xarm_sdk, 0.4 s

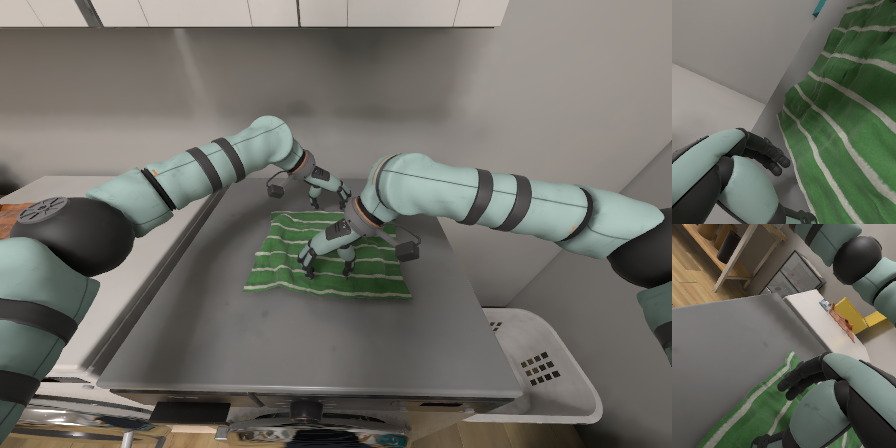R 491 14 133, 0 3 -100, -4 100 3, 50, tips 12 8 105, 18 70 105, 3 71 105. L 690 18 133, 24 -1 -97, -5 100 -2, 50, tips 12 -8 104, 17 -70 105, 3 -71 105. Base. Head 0 24. Camera 248 0 466, 75 0 -67, 0 -100 0
right.set_servo_cartesian([491.0, 13.8, 133.4, 178.4, 0.0, -177.5])
right.set_gripper_position(522)
right.move_thumb(12.1, 8.4, 104.5)
right.move_index(17.8, 70.4, 105.4)
right.move_middle(3.3, 70.6, 105.4)
left.set_servo_cartesian([690.0, 17.5, 132.7, -178.5, 13.8, -176.9])
left.set_gripper_position(527)
left.move_thumb(12.2, -8.1, 104.4)
left.move_index(17.4, -70.5, 105.4)
left.move_middle(3.5, -70.8, 104.9)
base.move(0.0, 0.0, 0.0)
head.move(0.1, 24.1)

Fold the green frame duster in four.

right.set_servo_cartesian([488.7, 21.1, 114.8, 178.2, 0.0, -177.6])
right.set_gripper_position(526)
right.move_thumb(12.2, 8.1, 104.5)
right.move_index(17.8, 70.6, 105.4)
right.move_middle(3.4, 70.8, 105.5)
left.set_servo_cartesian([690.3, 10.5, 113.5, -178.5, 13.9, -176.8])
left.set_gripper_position(530)
left.move_thumb(12.4, -7.8, 104.4)
left.move_index(17.3, -70.7, 105.4)
left.move_middle(3.5, -71.0, 104.9)
base.move(0.0, -0.1, 0.0)
head.move(0.2, 24.0)
